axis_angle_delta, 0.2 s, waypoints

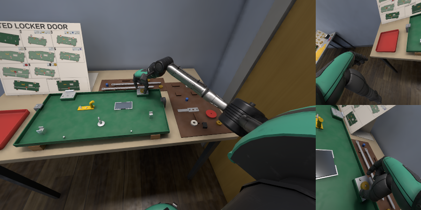R 636 -251 72, 13 5 -99, 91 39 14, 29, tips 14 14 125, 15 72 126, 7 44 74, -10 40 66, -22 40 59. L 398 399 260, 1 -1 -100, -94 -34 -1, 96, tips 15 12 123, 21 -106 124, 4 -106 125, -13 -107 122, -28 -104 102. Base. Head -30 40. Camera 118 -42 497, 60 -38 -70, -49 -87 5

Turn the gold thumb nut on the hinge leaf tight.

right position: 0.5 1.0 0.1; rotation: 0.98 0.17 -0.13 0.1; gripper: 2.6; thumb: 0.2 0.4 0.0; index: 0.0 0.0 0.0; middle: 0.0 0.0 0.0; ring: 0.0 0.0 -0.1; little: 0.0 0.0 0.0
left position: 0.0 0.0 0.0
base: 0.0 0.0 0.0
